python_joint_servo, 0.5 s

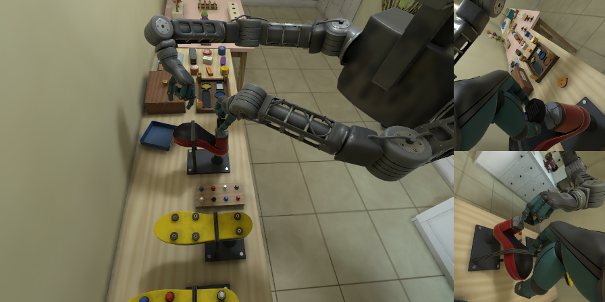R joints 79 49 -59 55 114 -98 -113, 628 -376 270, 35 17 -92, -43 90 0, 39, tips 15 9 124, 16 84 125, 6 43 74, -10 40 67. L joints 90 -7 -88 56 113 -55 -72, 545 -245 235, 34 -20 -92, 50 87 0, 21, tips 15 -22 124, 15 -72 125, 6 -44 63, -11 -42 56. Torso joints 378. Base. Camera 863 200 804, -38 -47 -80, -82 56 6
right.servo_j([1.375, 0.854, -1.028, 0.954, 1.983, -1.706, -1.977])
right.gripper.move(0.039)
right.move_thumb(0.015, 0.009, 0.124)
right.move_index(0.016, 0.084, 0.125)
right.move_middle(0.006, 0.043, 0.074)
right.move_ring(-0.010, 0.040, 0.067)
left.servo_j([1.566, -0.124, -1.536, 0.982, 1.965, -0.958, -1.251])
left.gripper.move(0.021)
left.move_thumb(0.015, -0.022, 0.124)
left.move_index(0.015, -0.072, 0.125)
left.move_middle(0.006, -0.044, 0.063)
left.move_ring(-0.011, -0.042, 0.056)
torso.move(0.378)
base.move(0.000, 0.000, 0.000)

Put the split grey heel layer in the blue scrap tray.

right.servo_j([1.311, 0.865, -1.028, 1.168, 2.027, -1.777, -2.017])
right.move_middle(0.006, 0.043, 0.075)
left.servo_j([1.594, -0.019, -1.453, 0.930, 2.012, -1.101, -1.373])
left.gripper.move(0.006)
left.move_thumb(0.020, -0.065, 0.106)
left.move_index(0.023, -0.029, 0.105)
